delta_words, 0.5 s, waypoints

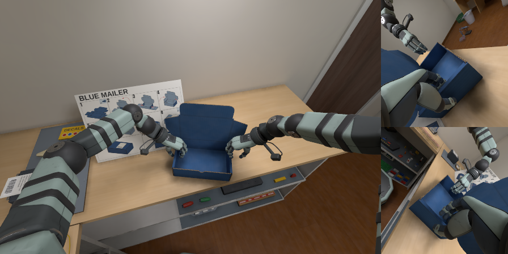R 180 592 369, 0 100 0, -99 0 14, 22, tips 12 22 104, 17 57 106, 3 58 105, -11 57 102. L -59 645 406, 5 100 -1, -100 5 7, 22, tips 12 -22 105, 18 -56 105, 3 -57 105, -11 -57 102. Base. Head 6 49. Camera 1512, 0 75 66, 100 0 0

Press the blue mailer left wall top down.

R right 0 close 1t500500500i500500500m500500500r500500500 L left 1 up 29 close 1t500500500i500500500m500500500r500500500 B500500500
